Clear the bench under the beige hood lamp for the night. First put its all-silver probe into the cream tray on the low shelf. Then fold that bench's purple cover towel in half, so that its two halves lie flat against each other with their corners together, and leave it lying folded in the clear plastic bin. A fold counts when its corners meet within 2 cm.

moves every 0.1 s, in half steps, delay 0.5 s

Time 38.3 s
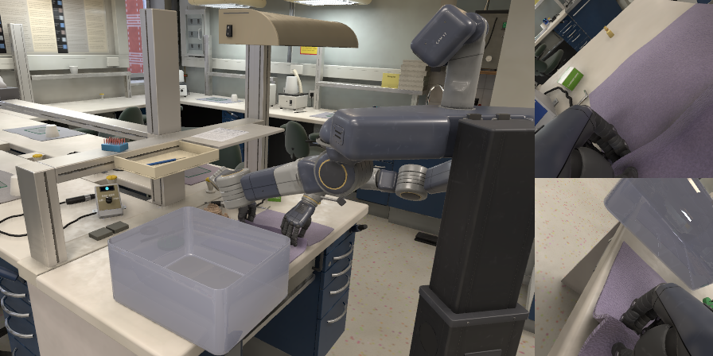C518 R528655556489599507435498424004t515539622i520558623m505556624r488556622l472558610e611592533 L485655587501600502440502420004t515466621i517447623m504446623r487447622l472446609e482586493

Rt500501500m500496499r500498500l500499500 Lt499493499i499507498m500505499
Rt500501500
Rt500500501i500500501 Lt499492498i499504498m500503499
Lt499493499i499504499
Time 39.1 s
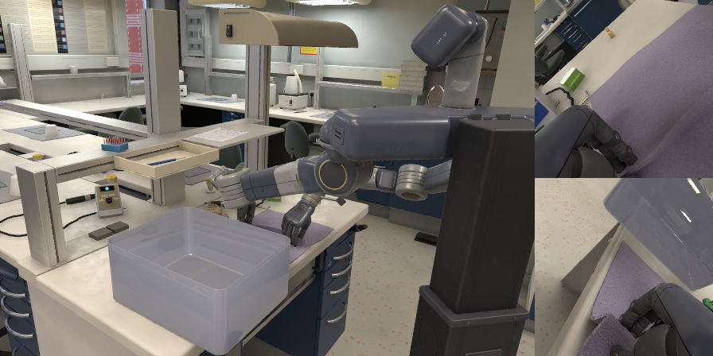C518 R528655555489599507435498424005t515535624i521557625m504554626r487551622l472553610e611591533 L485654587501600503440503420006t516473624i521452625m504453625r487453621l473451609e482585494

R506500499 L499504494
R506492499i500496499 L499496494
R504482498 L499488494t500487497
R504470498 L501474496
R504446498i500496499 L503446495
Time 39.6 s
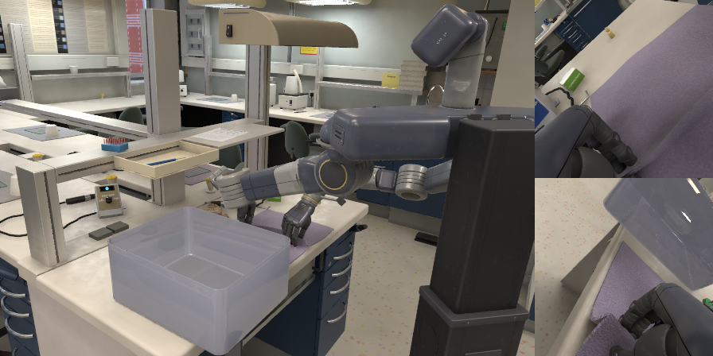C518 R528655555489599507435498424005t515535624i521557625m504553626r487550622l472551610e611591533 L485654587501600503440503420006t516474625i521453625m504453625r487453621l473451609e482585493

R504422498 L503420495e482460495
R503406495m500494498r500499500 L502406497e481450499
R504400498e507458522 L503400499e486448500
R503398499t501511497e502454518 L503398499e490450501
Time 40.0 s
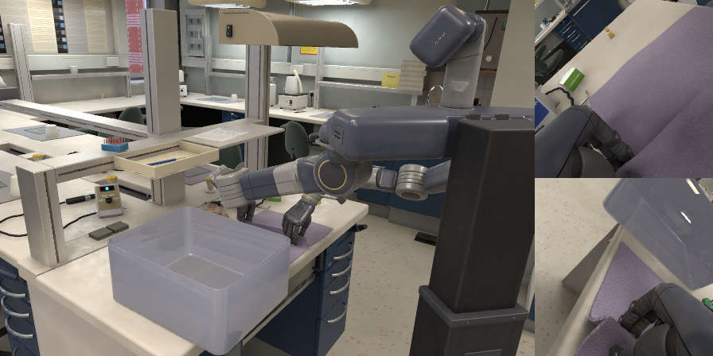C518 R528652556489599507435498424005t515535624i521556625m504553626r487550622l472551610e612591534 L485653586501600502440502420004t516472624i521452625m504453625r487453621l473451609e480584492

R504398498i500496498r500499499l500499500e497454515 L502396497e489448502
R502400494e494454513 L502396497e495448504
R502398494i499495498m501494497e491450511 L502398494e498450503
R500398486r500499500e488450507 L500400486e497452498
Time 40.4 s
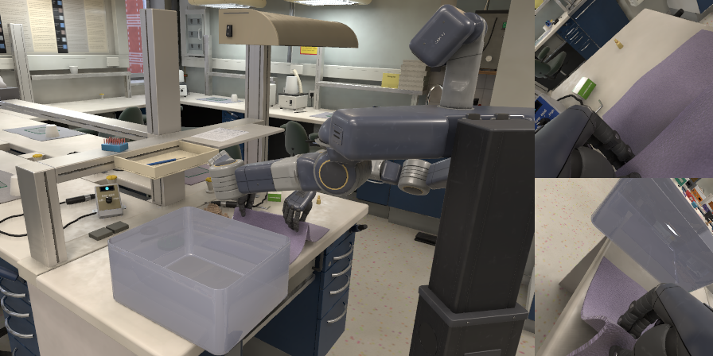C518 R528638555489599507435499424005t516535624i521556625m504553626r487550622l472551610e615588537 L484638586501600502440502420004t516471624i521451625m504453626r487453621l473451609e477577490

R497402476499500502500e486454503 L495400475e498452489
R491406463495502504500e490462501 L491404463500498500500e491454477
R488410453493502507500 L486408452500496500500e489456466
R486416442492504509500 L482416440499494502500e487462455
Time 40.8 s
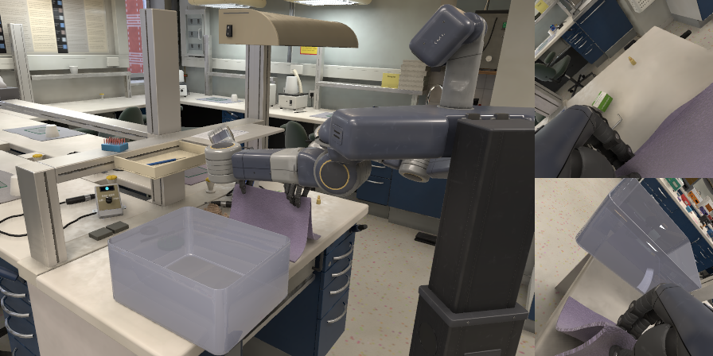C518 R528614555489599507435499424004t515535624i521556625m504552626r487549622l472550610e616575542 L484614586501600502440502420004t516471624i521451625m504453626r487453621l473451609e474563489

R484422434491504511500 L479422431499494502500e487462443
R483430428489504512500 L478430425500494500500e487476443
R481434425489504512500 L476434421500494500500e489492445
R479436423489506512500t501511497 L474434420499494502500e492492447
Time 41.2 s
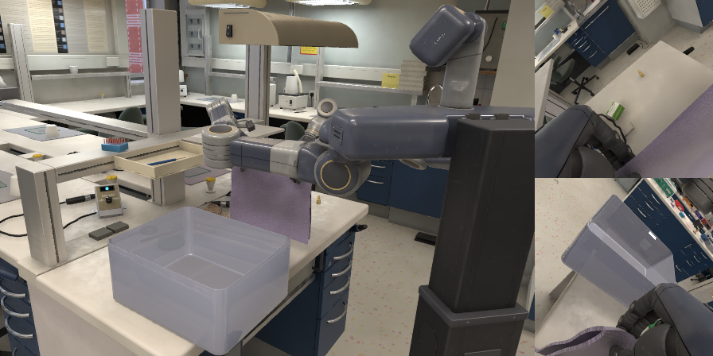C518 R527595551488599506434496425004t515535624i520557625m504552627r487549622l472550610e614568542 L483595582501600502441502419004t516471624i521451625m504453626r487453621l473451609e472555485

R477438422489506512500 L472436419499494502500e493498452
R476440421489504512500 L472440416499494502500
R472446419489504512500 L469448414497494501500
R467460416488506514500 L462458412497494501500
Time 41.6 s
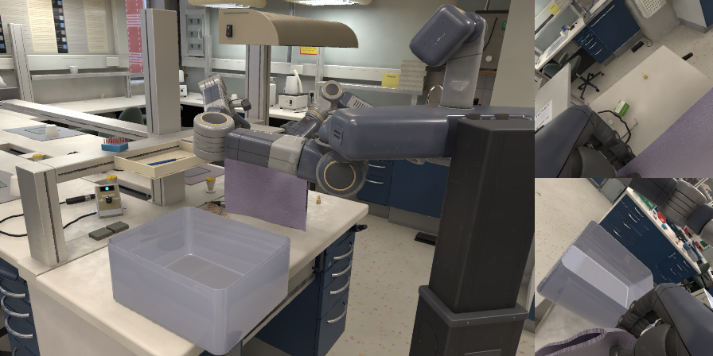C518 R522578537481598500433487427004t515535624i520557625m504553627r487549622l472550610e614565542 L478578567500600502444501417004t516471624i521451625m504453626r487453621l473451609e469547472

R463470415487508516500i500494498 L459470415494496501500
R459484417487510516500e478514486 L455482417492498502500
R455494419490510515500e475512483 L452492420492498502500
R455504419490510515500e475520481 L450502421493498503500
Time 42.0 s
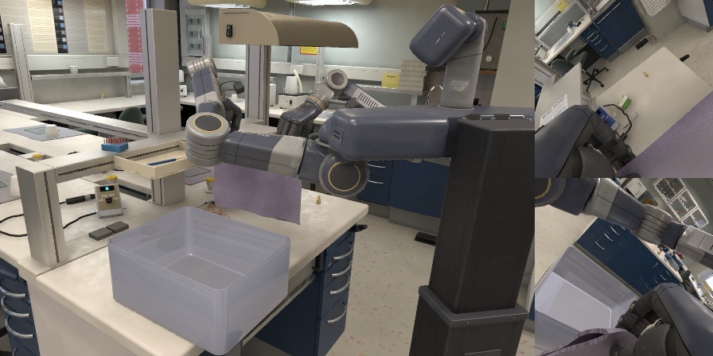C518 R516564521472596493432475431004t515536624i520557625m504553627r487549622l472550610e610563541 L472564550498600502448501414004t516471624i521451625m504453626r487453621l473451609e468546460

R455512419489510517500r501498499e476528479 L450510421491500503500
R456526425487508516500 L452524424488500504500
R459544432488504511500 L459540432485500504500
R463556439488502511500 L462554441483500503500
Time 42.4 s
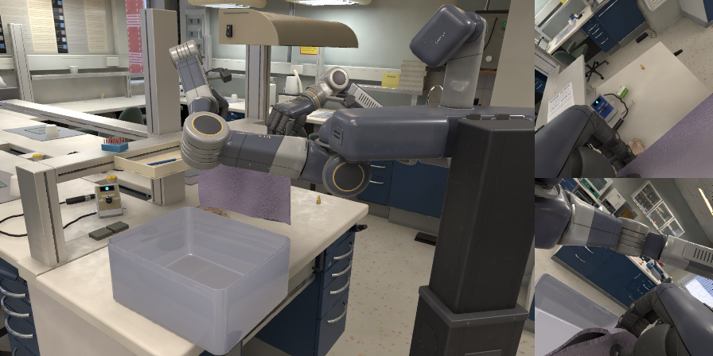C518 R506557500461591486431461439004t515536624i521558625m504553627r487550622l472550610e603565537 L461557529497600497452496413005t516472625i521452625m504453626r487453621l473451609e469544446

R467566444488500511500 L466562446482502505500
R470570448489500509500 L468566447482502505500
R470570448489500509500e488550468 L470564448482502505500e504516483
R468568443489500509500 L466562446482502505500e503510485
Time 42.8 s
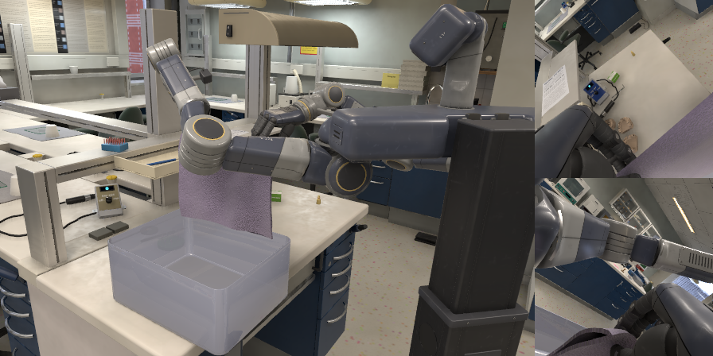C518 R495561483451585481433449447004t514536624i521558625m504554627r487550622l472550610e598572531 L450561513495599490452489413004t516472625i521452625m504453625r487453621l473451609e470545438

R467564442491500511500 L466556443482502505500
R466556443493500507500 L467548444484502506500
R466546443 L467540444487502506500
R466536443499502502500 L466530446488502504500
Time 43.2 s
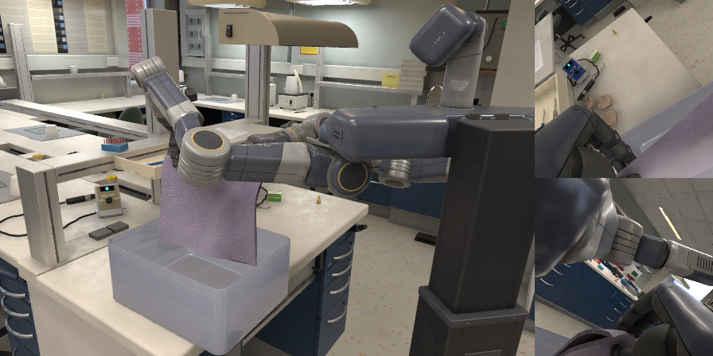C518 R487574471445579473436440452004t514536624i521558625m504554627r487550622l472550610e595584525 L442575501492597478452477416004t516472625i521452625m504453625r487453621l473451609e470550434

R467532442 L466526443489502502500
R465528441 L465524441491502503500
R467526442501500503500 L466522443491502503500
R471522449 L470518451491502503500e498494503
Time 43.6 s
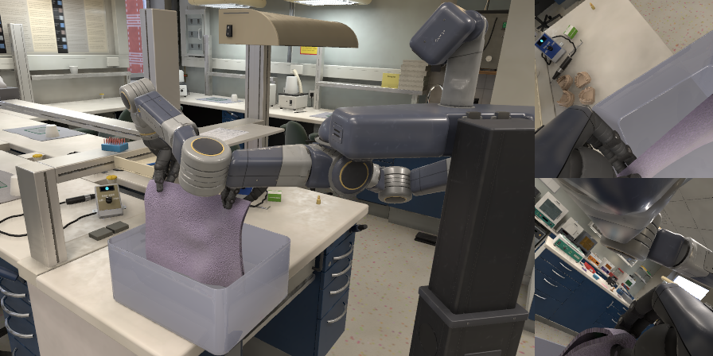C518 R480585460441574468440433456004t514536624i521558625m504554627r487550622l472550610e592590518 L435586490489594467452466419004t516472625i521452625m504454625r487453621l473451609e471552431

R478518461 L478514461492502502500e501492503
R488510478 L488506478
hold
hold
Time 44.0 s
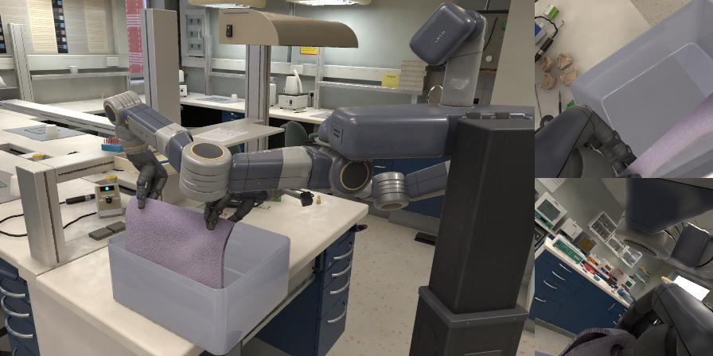C518 R471592448440574468440432457004t514536624i521558625m504554627r487550622l472550610e586590508 L427593477486590459452458423004t517473625i521452625m504454625r487453621l473451609e471554429

hold
hold
hold
hold
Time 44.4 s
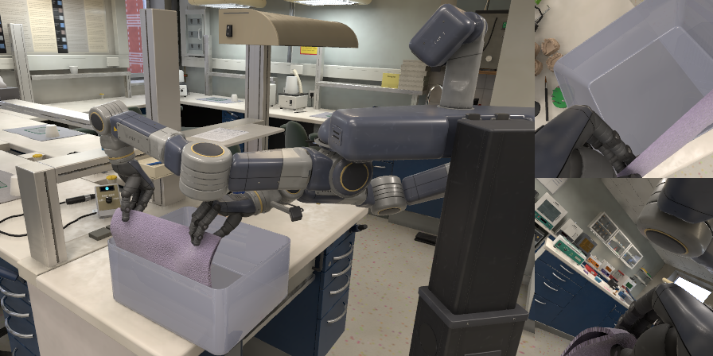C518 R466596439440573467441432457004t514536624i521558625m504554627r487550622l472550610e581590499 L421596469485588455451454426004t517473625i521452625m504454624r487453621l473451609e472553429

hold
hold
hold
hold
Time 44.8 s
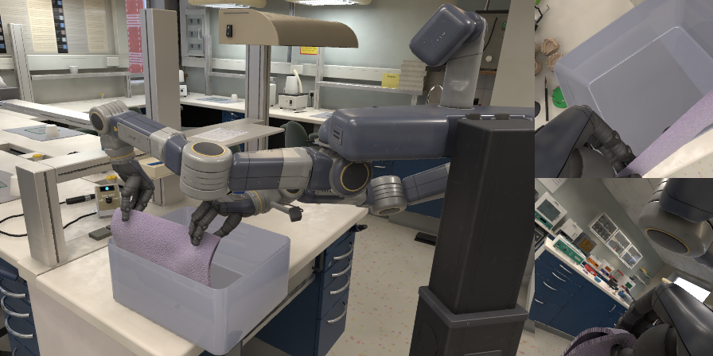C518 R466596440440573468441432457004t514536624i521558625m504554627r487550622l472550610e581590499 L421596469485588455451454426004t517473625i521452625m504454624r487453621l473451609e472553429

hold
hold
hold
hold
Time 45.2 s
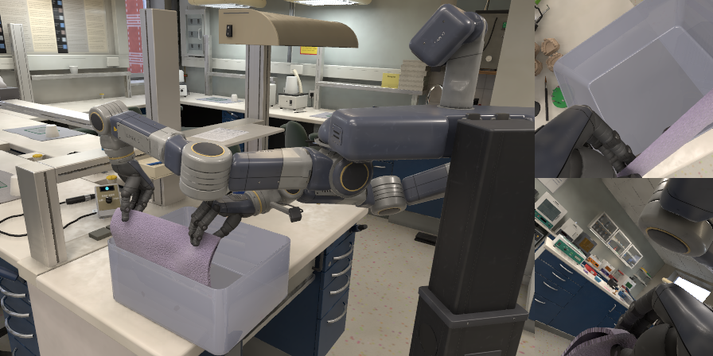C518 R466596439440573468441432457004t514536624i521558625m504554627r487550622l472550610e581590499 L421596469485588455451454426004t517473625i521452625m504454624r487453621l473451609e472553429

hold
hold
R506512502501500498500 L506512502
R510528507503500495500 L509528508
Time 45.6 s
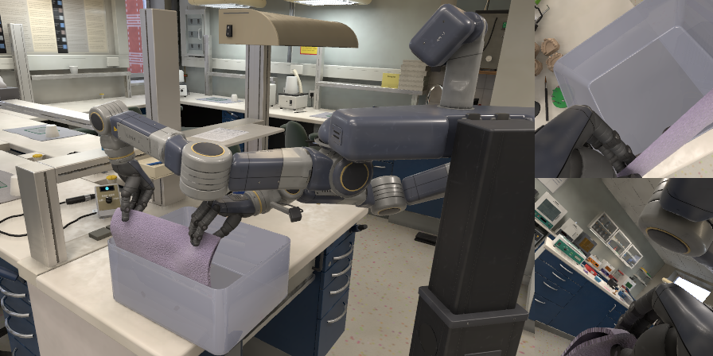C518 R466596439440573468441432457004t514536624i521558625m504554627r487550622l472550610e581590499 L421596469485588455451454426004t517473625i521452625m504454624r487453621l473451609e472553429

R517532518509502494500 L517534518
R524528528512502493500 L523530530
R529528536513502492500e513494535 L529526539503500499500
R532528538514502490500 L532526543
R531532540517500489500 L533534541503500499500
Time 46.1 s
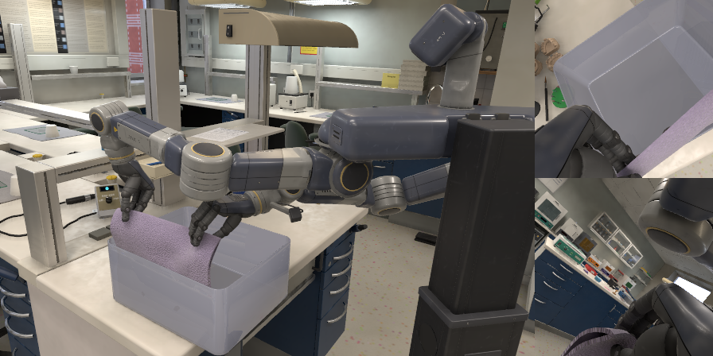C518 R466597440440573468441432456004t514536624i521558625m504554627r487550622l472550610e581590499 L421597469485588455451454426004t517473625i521452625m504454624r487453621l473451609e472554429

R530540537518498488500 L531542540504500498500
R530548537520496485500 L530548542e496524514
R529552539521498483500 L530552542503502499500
R530554542521498483500 L532554543506502499500
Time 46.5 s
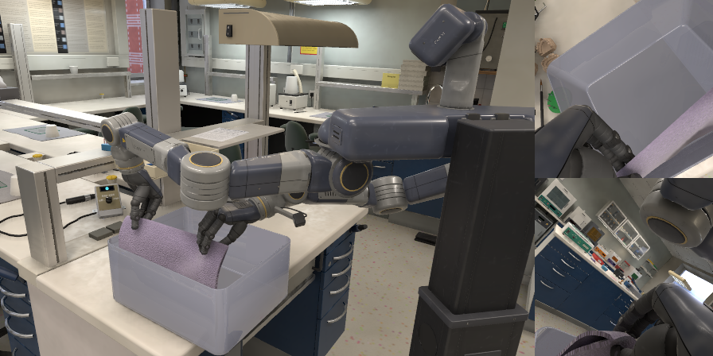C518 R470604446444579474436439452004t514536624i521557625m504554627r487550622l472550610e584591505 L425604475485588455451454426004t517473625i521452625m504454624r487453621l473451609e471558429

R531554540521498483500 L532556543
R529556539522498481500e501486510 L531556540504500501500
R527552535520498477500m500493497 L532554538506502499500
R524550536519496472500 L529552536507502500500
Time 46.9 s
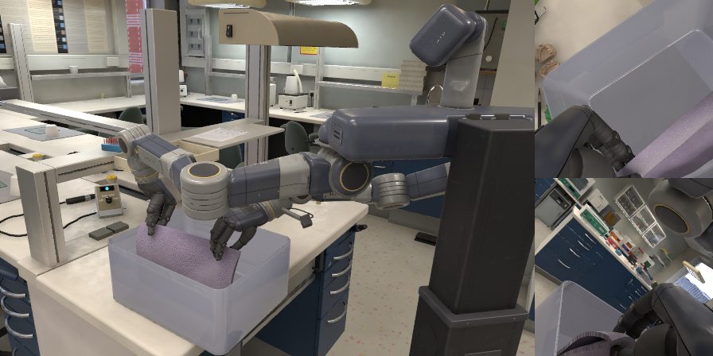C518 R477615457453587487431455443004t515536624i521557625m504553627r487550622l472550610e588591512 L432615486486589457450456425004t517473625i521452625m504454625r487453621l473451609e471565431

R524550536519496467500m500493497l500499500 L528550538507500500500
R524548533519496467500t501512496i500495499 L526550537506500499500e502528518
R524550533518496466500 L529550536506502499500e501524520
R523550534518498466500t501513496i500495499 L529548536507502500500
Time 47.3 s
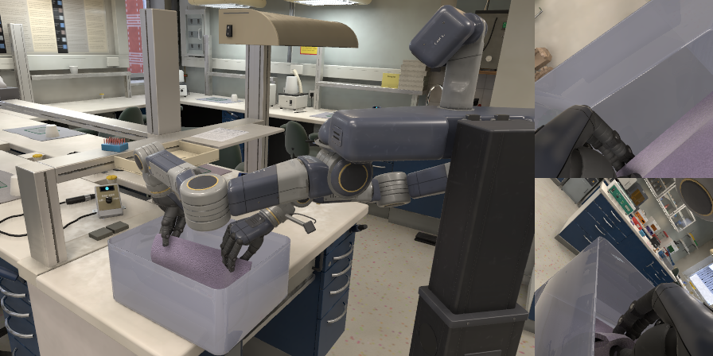C518 R483628466466594500427474436004t515535624i521556625m504553627r487549622l472550610e589589515 L439628496486591460450459424004t517473625i521452625m504454625r487453621l473451609e471573434

R522548532517498471500m501493497r500499500 L525546534
R519536525514498476500 L521538526504500501500
R515526517509498482500 L515526517
R510512507t500515496r500499500 L509512508
